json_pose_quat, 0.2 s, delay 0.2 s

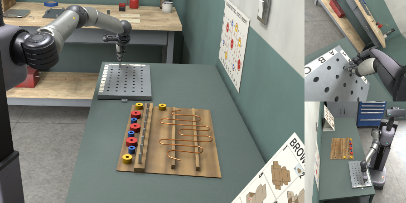R 690 -163 68, -1 0 -100, 89 45 -1, 3, tips 13 30 105, 20 46 105, 5 44 105, -8 35 51. Base. Camera -938 -889 689, 86 29 -43, 34 -94 4
{"arm": {"position": [0.690, -0.163, 0.068], "rotation": [0.003, -0.526, -0.851, 0.001], "gripper": 0.003, "thumb": [0.013, 0.030, 0.105], "index": [0.020, 0.046, 0.105], "middle": [0.005, 0.044, 0.105], "ring": [-0.008, 0.035, 0.051]}, "base": [0.000, 0.000, 0.000]}

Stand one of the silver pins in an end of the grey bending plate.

{"arm": {"position": [0.692, -0.163, 0.065], "rotation": [0.002, -0.526, -0.850, 0.000], "gripper": 0.000, "thumb": [0.013, 0.034, 0.103], "index": [0.020, 0.045, 0.105], "middle": [0.005, 0.041, 0.104], "ring": [-0.008, 0.034, 0.051]}}
